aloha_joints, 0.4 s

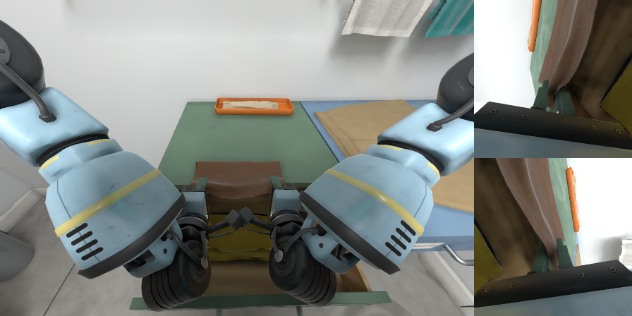R joints 145 11 -132 140 22 -105 51, 486 -97 814, 95 -2 -32, 32 -2 95, 17. L joints 150 5 -135 139 28 -103 59, 480 86 813, 95 2 -33, -33 -1 -95, 18. Torso joints 255. Base. Head 0 45. Camera 240 0 1157, 71 0 -71, 0 -100 0
[2.617, 0.079, -2.355, 2.430, 0.483, -1.797, 1.026, 0.17, 2.532, 0.200, -2.307, 2.437, 0.382, -1.837, 0.899, 0.15, 0.255, 0.000, 0.000, 0.000, -0.002, 0.785]

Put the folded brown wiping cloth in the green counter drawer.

[2.604, 0.074, -2.363, 2.431, 0.474, -1.807, 1.033, 0.05, 2.522, 0.190, -2.314, 2.436, 0.376, -1.852, 0.902, 0.05, 0.255, 0.000, 0.000, 0.000, -0.003, 0.783]
